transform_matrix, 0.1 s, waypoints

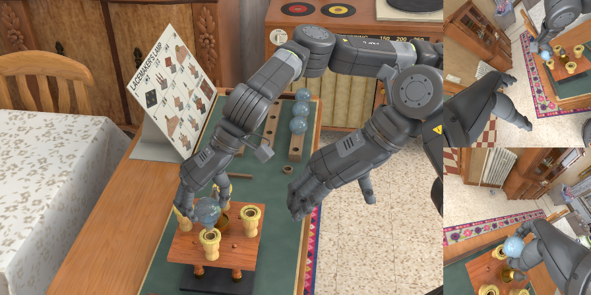R 585 91 281, -1 -2 -100, 92 38 -2, 47, tips 15 14 124, 24 76 125, 6 76 126, -10 42 56, -22 42 51. L 380 247 431, 0 0 -100, -100 0 0, 96, tips 15 12 123, 21 -106 124, 4 -106 125, -13 -107 122, -28 -104 102. Base. Camera 545 818 994, 0 -79 -61, -100 4 -6
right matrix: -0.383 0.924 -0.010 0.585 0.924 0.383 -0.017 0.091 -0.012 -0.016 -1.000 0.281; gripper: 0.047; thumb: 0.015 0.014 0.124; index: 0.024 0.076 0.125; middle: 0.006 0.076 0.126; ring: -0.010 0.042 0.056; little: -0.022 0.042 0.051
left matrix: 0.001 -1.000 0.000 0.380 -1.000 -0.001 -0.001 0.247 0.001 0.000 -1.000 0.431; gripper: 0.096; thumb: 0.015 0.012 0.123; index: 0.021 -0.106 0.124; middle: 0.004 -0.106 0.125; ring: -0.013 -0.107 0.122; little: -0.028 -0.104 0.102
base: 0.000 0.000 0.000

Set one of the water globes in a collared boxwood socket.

right matrix: -0.382 0.924 -0.007 0.584 0.924 0.382 -0.001 0.090 0.002 -0.007 -1.000 0.267; gripper: 0.033; thumb: 0.015 0.026 0.123; index: 0.023 0.070 0.124; middle: 0.006 0.070 0.124; ring: -0.011 0.042 0.056; little: -0.021 0.041 0.051
left matrix: 0.001 -1.000 -0.002 0.380 -1.000 -0.001 0.001 0.246 -0.001 0.002 -1.000 0.432
